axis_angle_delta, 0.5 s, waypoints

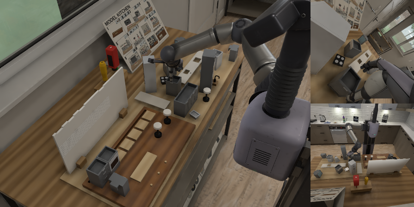R 518 -366 125, 0 0 -100, 9 -100 0, 69, tips 12 -1 104, 20 80 106, 6 79 106, -8 34 56. Base. Camera 43 622 993, 37 -62 -69, -88 -48 -4

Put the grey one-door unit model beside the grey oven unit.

position: 0.4 0.0 -3.6; rotation: -0.27 -0.10 0.96 0.6; gripper: 6.8; thumb: 0.0 0.0 0.0; index: 0.0 0.0 0.0; middle: 0.0 0.0 0.0; ring: 0.0 0.0 -0.1
base: 0.0 0.0 0.0
